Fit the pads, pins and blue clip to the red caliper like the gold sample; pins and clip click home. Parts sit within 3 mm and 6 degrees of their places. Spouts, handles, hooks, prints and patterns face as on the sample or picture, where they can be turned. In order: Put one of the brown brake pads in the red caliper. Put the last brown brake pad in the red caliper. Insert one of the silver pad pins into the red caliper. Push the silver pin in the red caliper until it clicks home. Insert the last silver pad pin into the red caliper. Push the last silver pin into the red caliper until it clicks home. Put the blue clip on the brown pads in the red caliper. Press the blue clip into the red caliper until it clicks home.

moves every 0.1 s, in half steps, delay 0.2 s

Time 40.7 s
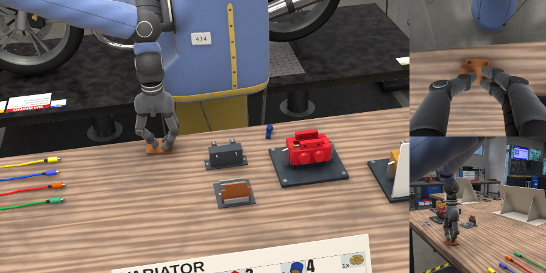C536 R455749589500600499600500501003t500489676i515515678m485514678e355626609

R501494503m500496500
R501488503i500496500m500496500
R503482503i500496500
R503480503m500498500
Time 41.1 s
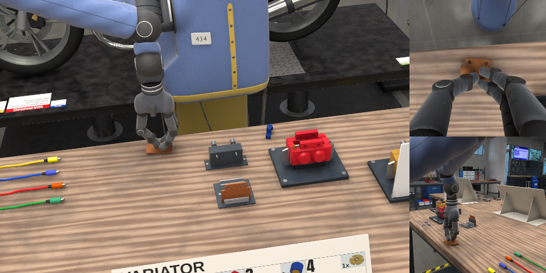C536 R455748589500600500600500501000t500492676i515511678m485509678e355626609

R502484501t500503499i500499499m500498499
Rt500508497i500496498m500495498
Rt500512495i500493497m500492497
R503498503t500508496i500495498m500494497
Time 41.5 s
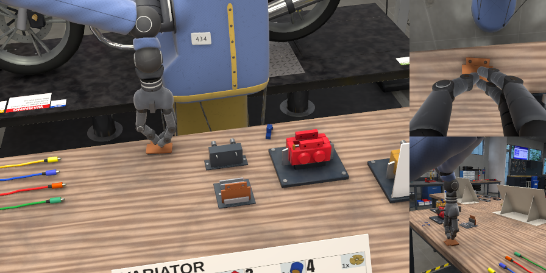C536 R455745589500600499600500501000t500493676i515508677m485507678e354625610

Rt500501499i500500501m500499499
R503496503500498500500t500496501i500504501m500503501
R501496503500494500500t500479503i500519503m500519503
R501498503500476500500t500462502i500531502m500531502
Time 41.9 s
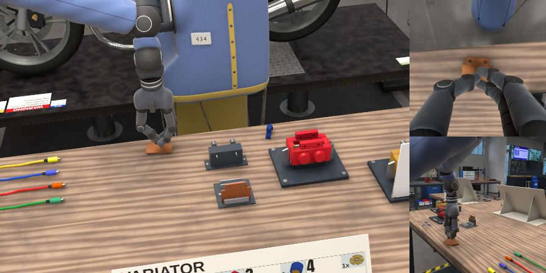C536 R455745589500600499600500501000t500494675i515508677m485507677e355625610

R502500505500448500500t500460500i500535500m500536500e495504502
R502500505500426500500i500525499m500528499
R502498505500418500500i500516498e494502504
R500498504500418500500
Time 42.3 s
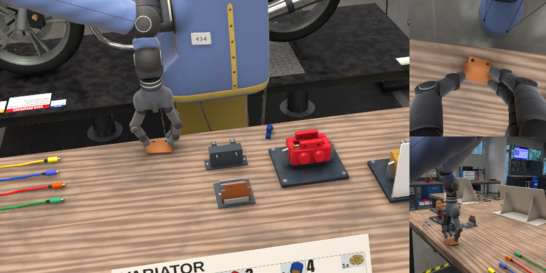C536 R455745589500600500596500527059t500457678i515539679m485538679e354625610

R502498505500418500500t500498500e495504502
R502500505500416500500i500501500
R502500505499416502500e497502501
R500500504499418502500
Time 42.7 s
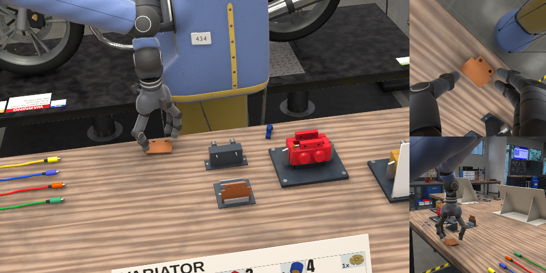C536 R455746590500600500563500577077t500449677i515550678m485549679e354625611

R502498505500420500500e494502504
R500498504500436500500
R500498504500462500500
R503500503500484500500
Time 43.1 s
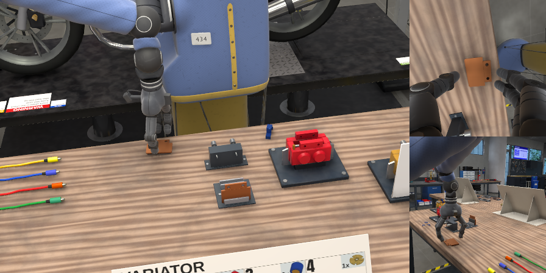C536 R455746590500600500505500600078t500449677i515550678m485549679e355624611

hold
R501498503
hold
hold
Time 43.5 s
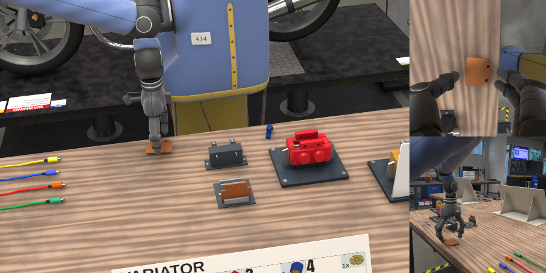C536 R455746590500600500498500600078t500449677i515549678m485549679e355625611

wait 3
R503498503
R503502503
R503508503
R501514503
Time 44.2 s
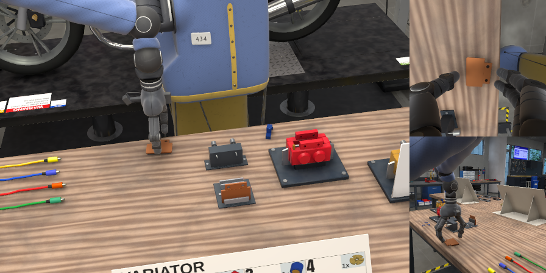C536 R455747591500600500498500600078t500449677i515549678m485549679e355625610

R502518501
R501518498
R503510488
R503502477e499504497
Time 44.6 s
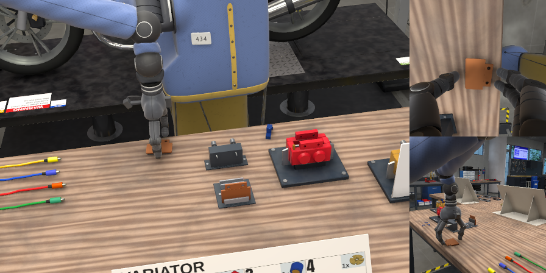C536 R455750590500600500498500600078t500449677i515549678m485549679e355627609

R504498465
R503496456
R503498447
R503496442
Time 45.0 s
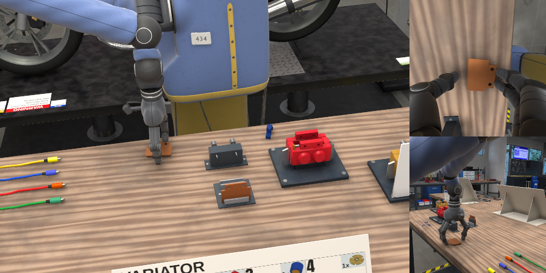C536 R455751583500600500498500600078t500449677i515550678m485549679e356628607

R502496438e509504489
R502498438e512502488
R502498438e512504488
R502496438e513506486
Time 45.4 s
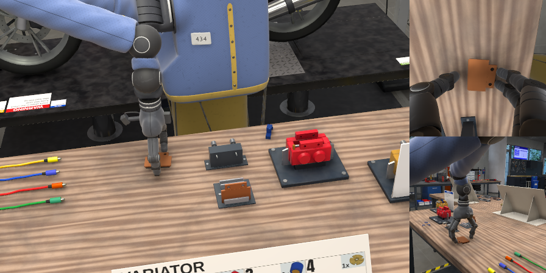C536 R455751571500600501499499600078t500449677i515550678m485549679e358628605

R502496438e513506486
R503496436e516506483
R502498438e518506484
R502496438e519506482
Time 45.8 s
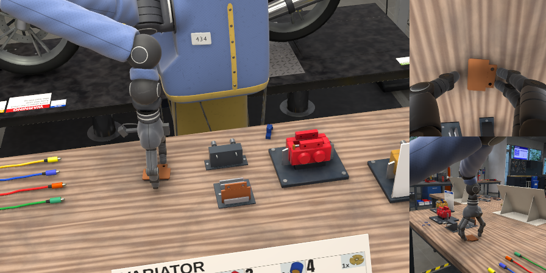C536 R455751557500600501498499600078t500449677i515550678m485549679e362628601

R504496439e519506480
R504496439e521506481
R502498438e523506481
R502498438e524506480
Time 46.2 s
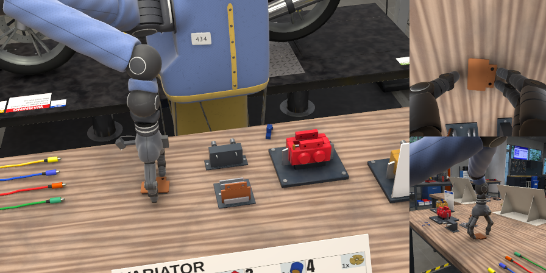C536 R455751544500600501498499600078t500449677i515550678m485549679e367629597

R503496441
R503496447
R502498460
R502498470
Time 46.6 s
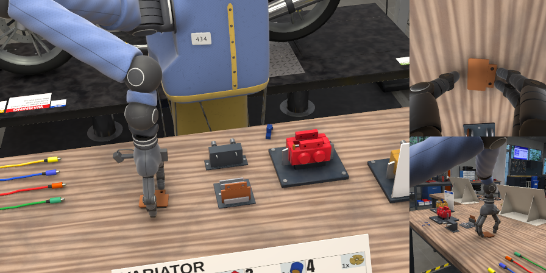C536 R455751530500600501499499600078t500449677i515550678m485549679e373629593

R502496486
R502496494
hold
hold
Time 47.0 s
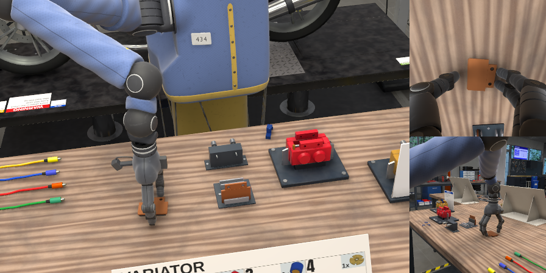C536 R455751524500600500499500600078t500449677i515550678m485549679e376630591

hold
R502496501t500495500i500505500m500505500
R501496498
R501496492
R503498484
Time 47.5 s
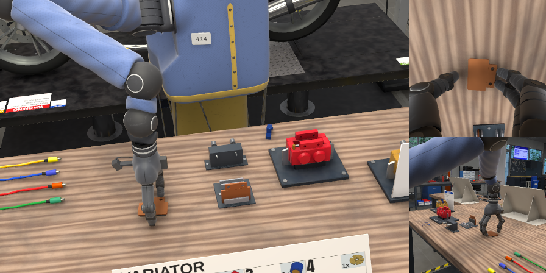C536 R455751524500600500499500600082t500447677i515551678m485551679e376630591

R503498473
R501498466e521502487
R503496462
R502496464
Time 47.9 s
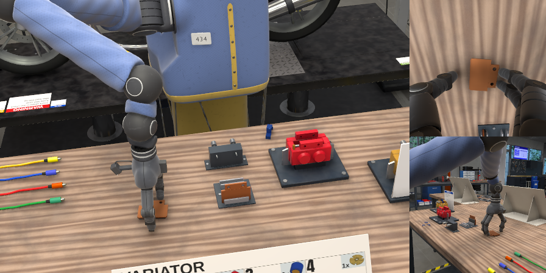C536 R455751518500600500499500600087t500444677i515554678m485554679e379630589

R502496470
R500496478
R502496490
R502496496
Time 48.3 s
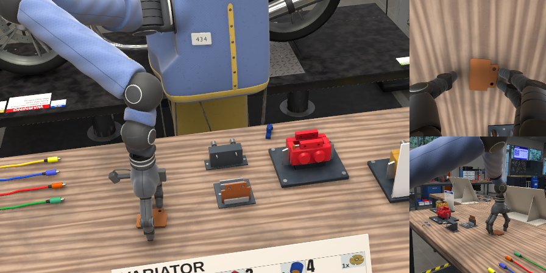C536 R455751512500600500499500600087t500444677i515554678m485554679e382630587

R502492501
R501488503
R502482505
R502478505500498500500
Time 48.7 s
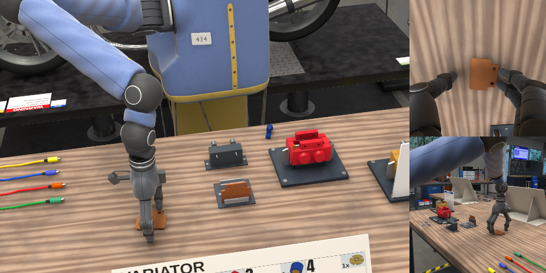C536 R455750510500600500499500600087t500444677i515554678m485554679e383631586

R502474505500494504500
R503474503501488509500
R505478504500480515500
R507484505501472522500e569466490
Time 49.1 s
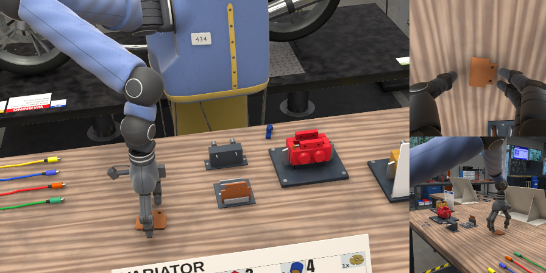C536 R455746511497600500494500600087t500444677i515554678m485554679e385627587

R507488505499462528500e587462489
R508490506497456533500e591462491
R506492507493452536500e588462496
R505492509488448538500e586460502
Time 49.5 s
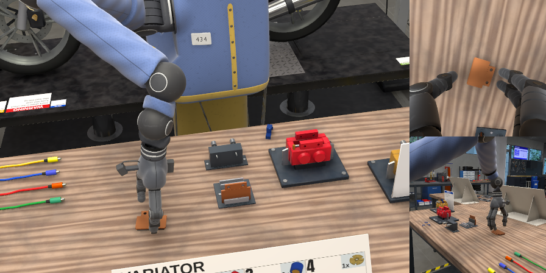C536 R456744511479598496469497595087t500444677i515554678m485554679e401619586

R506496511483444541500
R505496513478440541500
R503500514473440538500
R503504514470440535500
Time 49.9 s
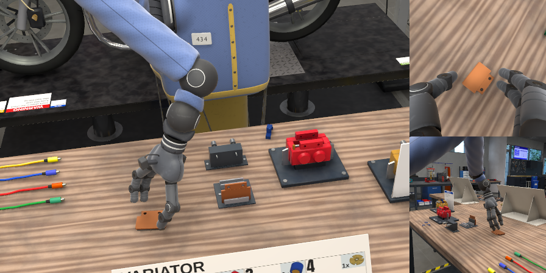C536 R456743512458587473435492576087t500444677i515554678m485554679e417610588

R501506513467440532500e530482511
R500508515465440526500e519490506
R497510516463444521500e489514491
R496508514463448515500e451544473
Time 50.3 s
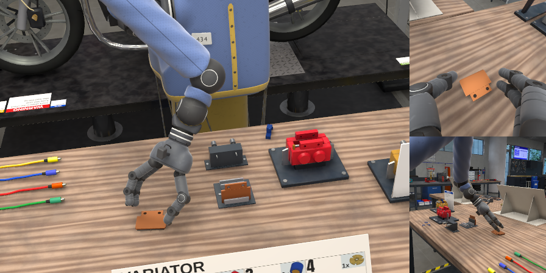C536 R456743513459569441413488547087t500444677i515554678m485554679e422605591

R495512511465452511500e420568464
R494512508466454508500e397582465
R496512509472460505500e382584476
R496508509475468502500e366580493
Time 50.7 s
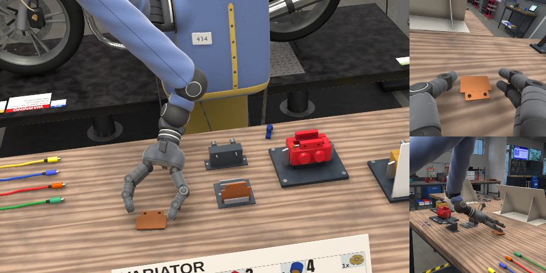C536 R456746515483545412402486512087t500444677i515554678m485554679e410615586

R499504508480478500500e366568509
R500500506487486499500e379558518
R500498504492492499500
hold
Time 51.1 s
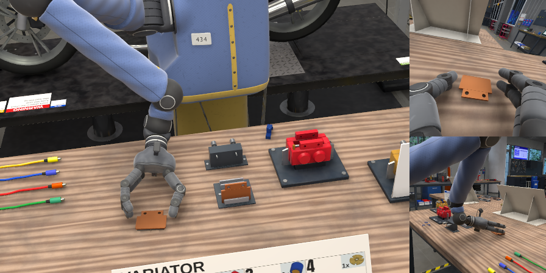C536 R455746515499532405401485496087t500444677i515554678m485554679e387628586

R507498505
hold
hold
hold
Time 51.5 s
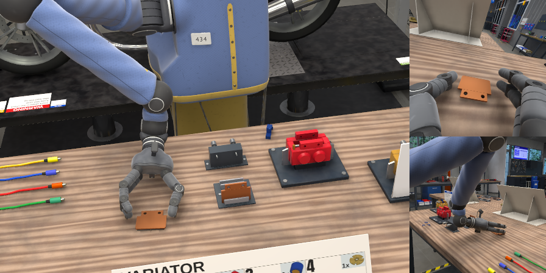C536 R455747515500530405401485495087t500444677i515554678m485554679e382630587

hold
hold
hold
hold
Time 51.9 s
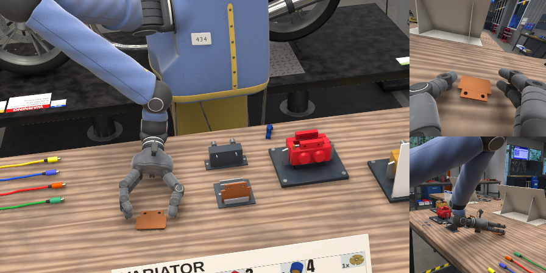C536 R455747515500531405401485495087t500444677i515554678m485554679e382630587

hold
R506498507
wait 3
R507504505t500501500i500499500e492518494
R507510505501500503500t500505500i500496500m500497500e482532492
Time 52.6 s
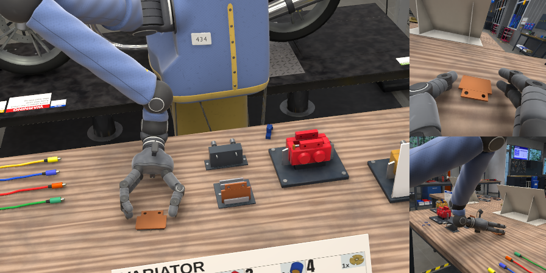C536 R455747516500531405401485495087t500444677i515554678m485554679e382630587

R504514506t500502500i500498500m500499500e475540492
R504514506t500506499i500495500m500495499e474538494
R506512507t500499500i500500501m500499500e476536494
R507508505t500499500i500501500e475532498
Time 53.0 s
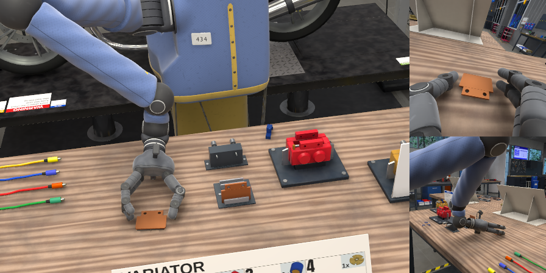C536 R455750516500531405401484495083t500447677i515552678m485553679e379637585

R506504507m500501500e476528501
R506504507i500501500e478526501
Rt500498500e486514503
hold
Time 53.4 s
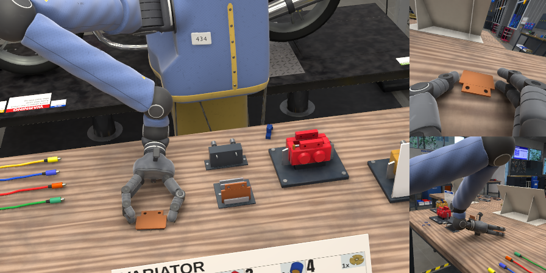C536 R455751516500531405401485495081t500448677i515552678m485552678e374643585

Rt500497500
hold
Rt500503500i500496500m500496500
Rt500505500i500495500m500495500
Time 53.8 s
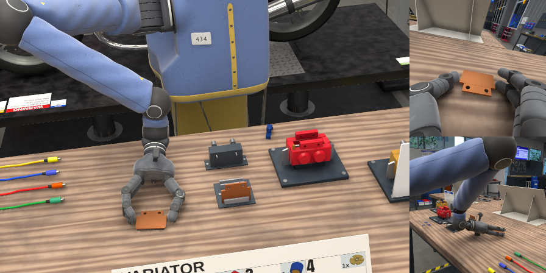C536 R455751516500531405401486495081t500449676i515552678m485552678e373644585

hold
R504502506500500504500t500505500i500495500m500495500
Rt500505500i500495500m500495500
Rt500505500i500495500m500499500
Rt500500501i500495500
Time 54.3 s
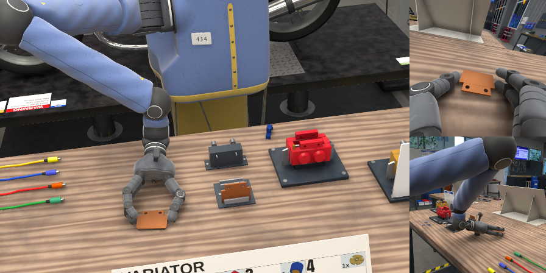C536 R456752516500530405401485495073t500451677i515547678m485548678e373645585

Rt500499500i500495500
Ri500495500
Ri500494500
Ri500494500
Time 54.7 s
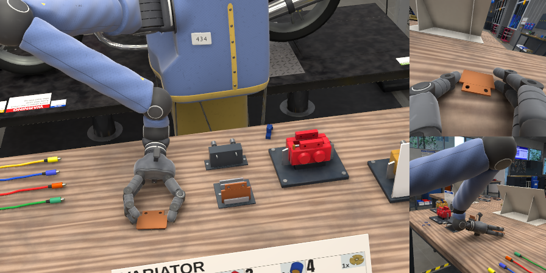C536 R456752516500530405401485495071t500451677i515541678m485548678e373645585

Ri500494500
Ri500494500
Ri500494500
Ri500494500
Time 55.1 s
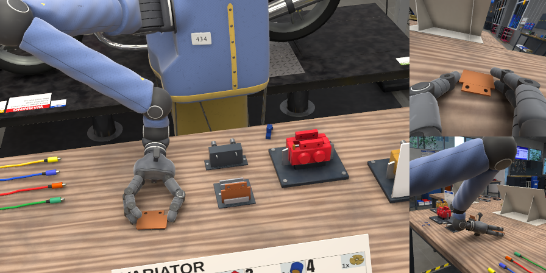C536 R456752516500530405401485495068t500451677i515535679m485548678e373645585

Ri500494500
Ri500494500
Ri500494500
Ri500494500
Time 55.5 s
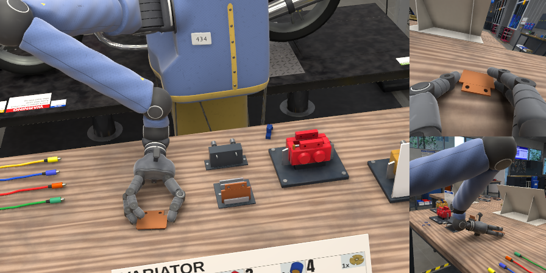C536 R456752516500530405401485495064t500451677i515528679m485548678e373645585

Ri500494500
Ri500494500
Ri500494500
Ri500494500
